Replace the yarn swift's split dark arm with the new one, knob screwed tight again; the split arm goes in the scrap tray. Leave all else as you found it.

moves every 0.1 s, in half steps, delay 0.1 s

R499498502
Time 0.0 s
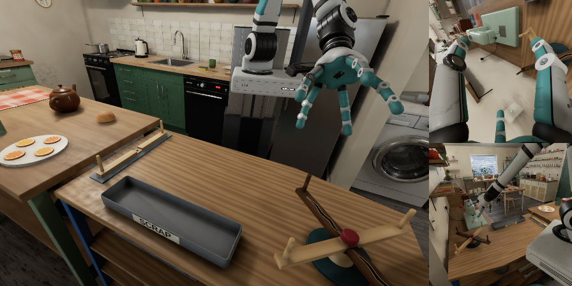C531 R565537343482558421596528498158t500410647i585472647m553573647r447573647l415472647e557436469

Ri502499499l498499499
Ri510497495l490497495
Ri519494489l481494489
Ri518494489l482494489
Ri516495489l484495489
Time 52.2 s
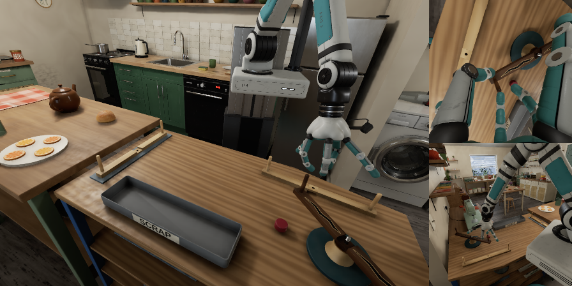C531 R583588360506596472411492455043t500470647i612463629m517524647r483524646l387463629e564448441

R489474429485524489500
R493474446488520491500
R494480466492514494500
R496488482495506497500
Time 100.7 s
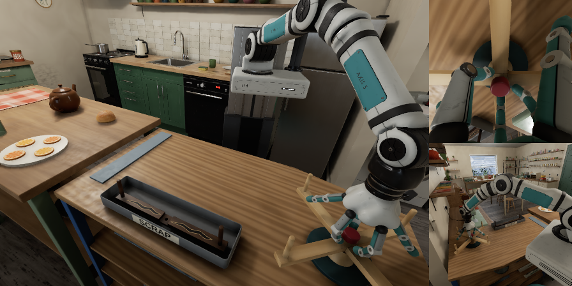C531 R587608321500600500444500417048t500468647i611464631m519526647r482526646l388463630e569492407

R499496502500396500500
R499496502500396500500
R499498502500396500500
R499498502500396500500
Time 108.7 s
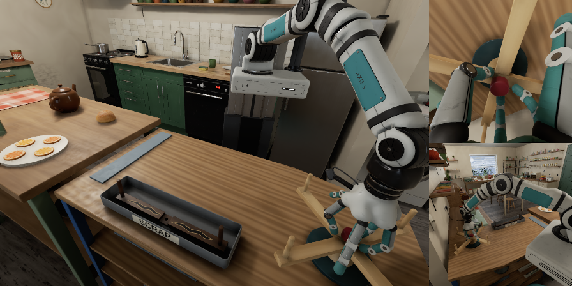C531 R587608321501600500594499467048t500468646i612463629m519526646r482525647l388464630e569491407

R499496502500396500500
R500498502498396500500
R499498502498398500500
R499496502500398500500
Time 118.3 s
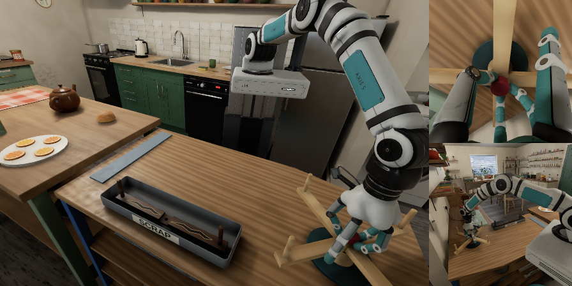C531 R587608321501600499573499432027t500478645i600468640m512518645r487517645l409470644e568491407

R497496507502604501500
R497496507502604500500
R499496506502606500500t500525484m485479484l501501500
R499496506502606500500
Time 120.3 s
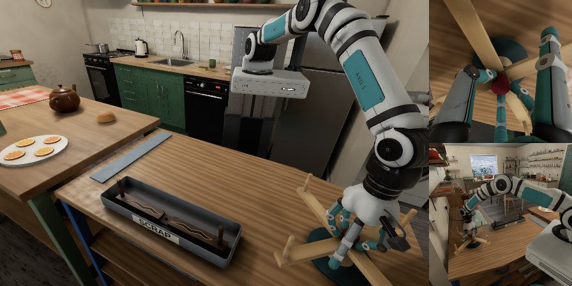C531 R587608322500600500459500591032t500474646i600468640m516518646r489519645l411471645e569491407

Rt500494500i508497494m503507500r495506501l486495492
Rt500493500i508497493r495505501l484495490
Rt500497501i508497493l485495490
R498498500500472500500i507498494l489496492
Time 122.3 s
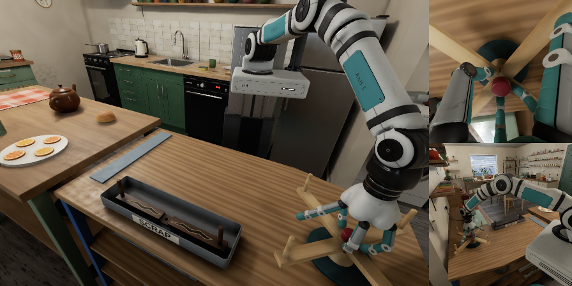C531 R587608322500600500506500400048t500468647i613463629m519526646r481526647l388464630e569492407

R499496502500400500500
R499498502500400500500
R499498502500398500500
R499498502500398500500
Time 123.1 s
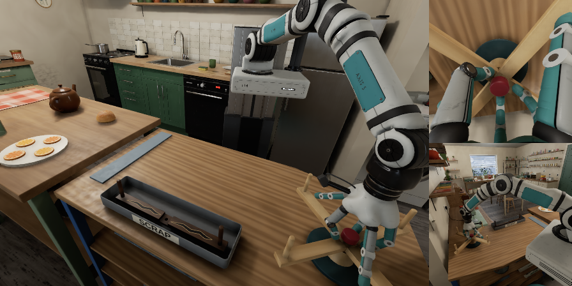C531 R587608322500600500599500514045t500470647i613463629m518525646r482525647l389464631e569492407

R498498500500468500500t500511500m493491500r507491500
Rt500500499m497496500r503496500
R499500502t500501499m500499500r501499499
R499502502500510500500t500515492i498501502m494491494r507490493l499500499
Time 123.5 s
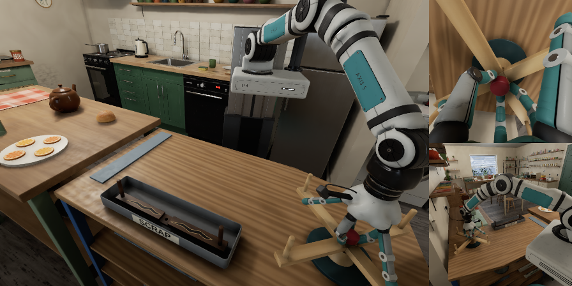C531 R587608321500600500593500537032t500476648i613463629m514519647r486519648l389464631e569492407

R497504503500526500500t500527486i496502504m488484489r512483488l502501502
R497504503500552500500t500533478i493502506m483479483r516477483l505501504
R499502502500580500500t500531479i493502506l506502505
R499502504500598500500t500530480i493502505m484478483l506502505
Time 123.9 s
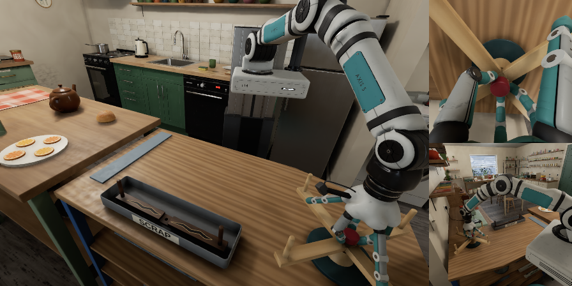C531 R586609321500600500599500517028t500478646i609465633m513518646r487518646l392465634e569492407

R499502504500602500500i494502505m484479484r516477483l506502505
R499502502500602500500i494502504
R499502502500604500500i494502504
R497502503500604500500i497501502
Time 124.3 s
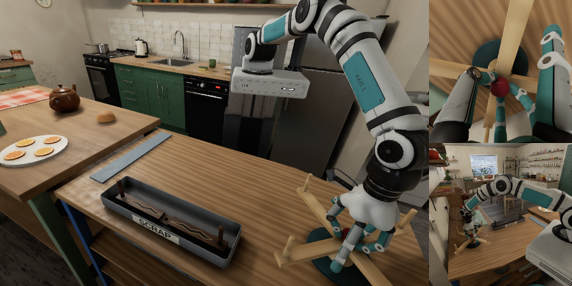C531 R587609321500600500584500445028t500479646i602467638m513518646r487518646l399467639e569492407

R497502503500604500500
R497502505500604500500
R497502505500602500500
R497502505502602500500
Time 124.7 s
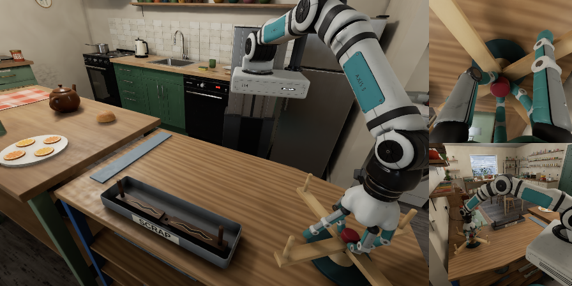C531 R587609321500600500511500401028t500479646i596469643m513518646r487518646l400468640e569492407

R497502505502604500500
R497502505500604500500
R497502505500602502500t500529481m482479484
R497502505500602500500
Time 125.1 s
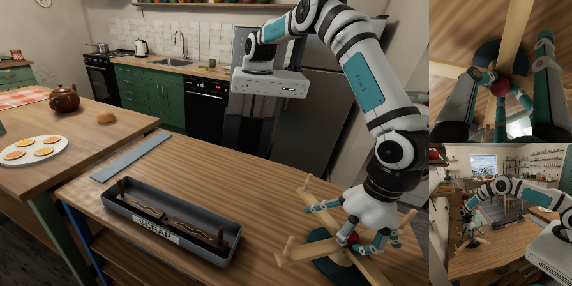C531 R587609321500600500446500416028t500479646i596469642m514518646r487518646l400468640e569492407

R497502507500604500500
R497502507502604500500
R497502507502604500500
R497502507500604500500
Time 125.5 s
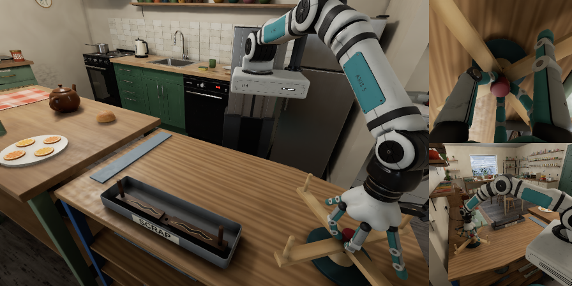C531 R587609321500600500402500478028t500479646i596469642m514518646r487518646l400468640e569493406

R497502507500602500500
R497502505500584500500m479480482r513476484
R497502503500558500500m477480482r510475485
R497502507502532500500m477482482r508473484
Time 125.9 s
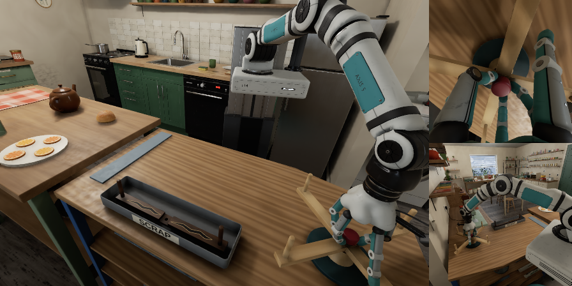C531 R587609321500600500412500547028t500479646i596469642m516516646r493521645l400468640e569492407

R500500508502514500500m478485484r507472484
hold
Rt501529481r506471484
hold
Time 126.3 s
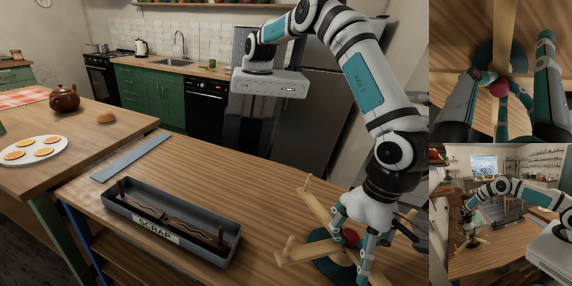C531 R586609321500600500420500559026t500479646i597469642m515513645r493521645l400468640e568493406

Rt501529481m477487485r505470484
Rt501528482i504499498m479486486r506471484
R502498508t501514493i501500499m490493494r505487494
R502492508t500499500i499500500m500499500r501500500
Ri498501501m500501500r499500500
R499492506i497501502r498500500
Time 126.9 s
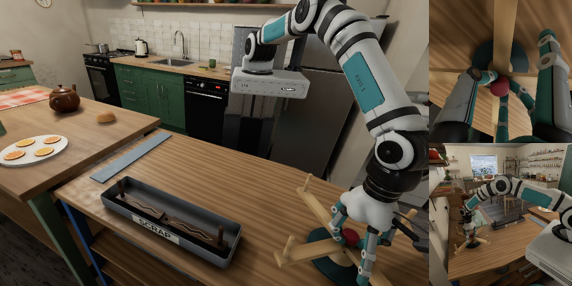C531 R586609321500600501420500560030t500476647i597469642m518514646r494522646l400468640e568492407

R499488504t500501499m499501499r498500500
R499482504t500500499i499500501m499501499r498501500l499500499
R499470504t500496499i502499499m501504499r495504500l498499498
R499454504498500500500t500491499i511496492m503509500r491506500l493497494
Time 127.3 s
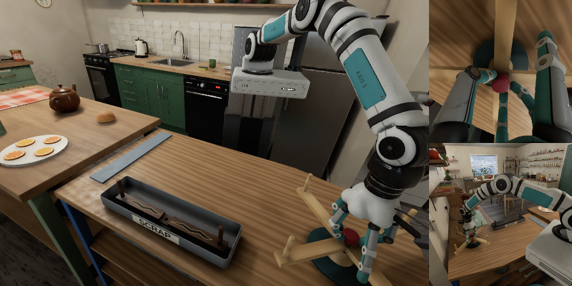C531 R587606322500600501420500560034t500474647i595469643m518517646r491523646l400468640e568491407

R496440511494500499500t500490499i508497494m503512500r491505500l490497492
R493432524487500497500t500494500i511497491m502508501r493503500l491497493
R492428537480500494500t500499501i508498493r496501501l494498495
R489426548474500494500l496499497
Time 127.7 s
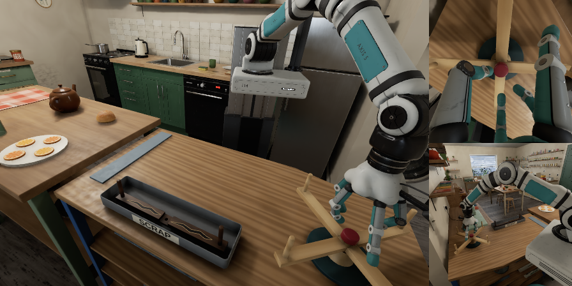C531 R586593325502600493420505560052t500465646i603467638m520527646r482528646l390464632e567479412

R486424555468500495500
R487422559466500494500i505498496
R489426558470500493500
R488434552472500494500
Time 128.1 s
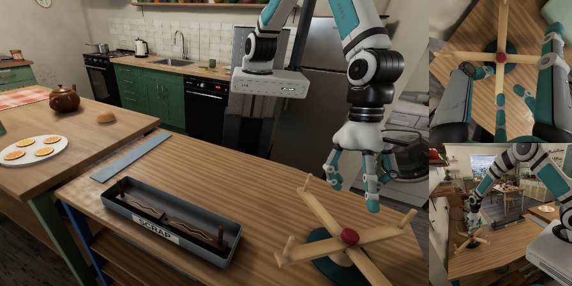C531 R583574337507594467421526555052t500466647i607465635m521528646r481528647l388464630e563451436

R489448542476500495500i504499496
R492466529485500497500i504499496
R495482515494500499500
R497492507498500499500i505498496
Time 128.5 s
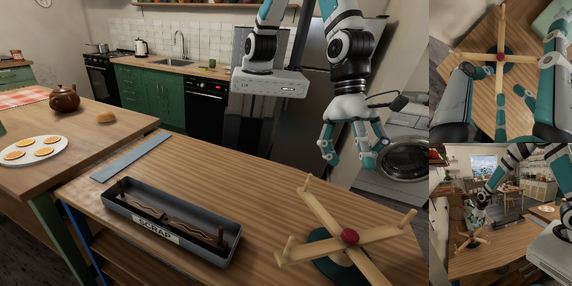C531 R582566343509589455422535552052t500466647i608465634m521528646r481528647l388464630e560445446

hold
hold
hold
hold
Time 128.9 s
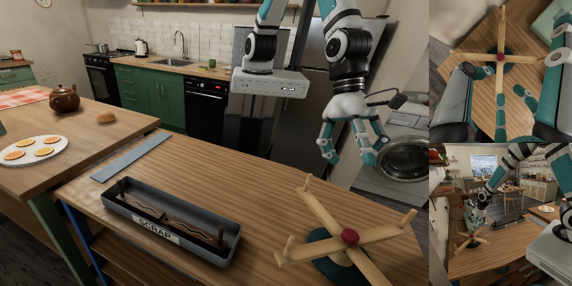C531 R582566343510588455422535552052t500466647i612463630m521528646r481528647l388464630e560444447

hold
hold
hold
hold
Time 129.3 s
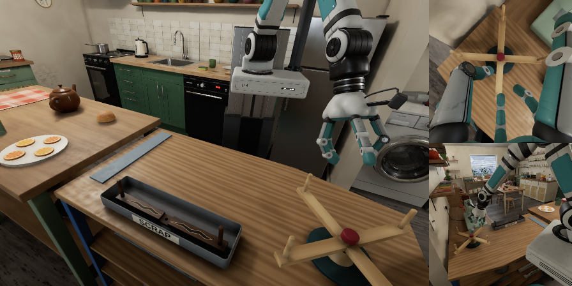C531 R582566343510589455422535552052t500466647i613463629m521528646r481528647l388464630e560444447

hold
hold
hold
hold
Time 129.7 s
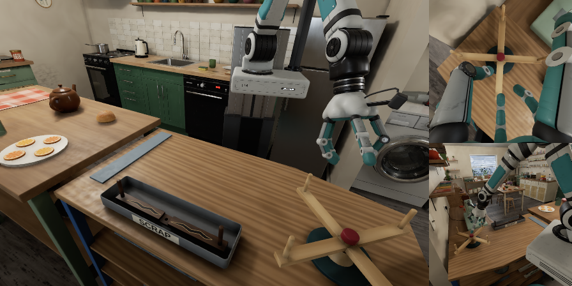C531 R582566343510589455422535552052t500466647i613463629m521528646r481528647l388464630e560444447

done
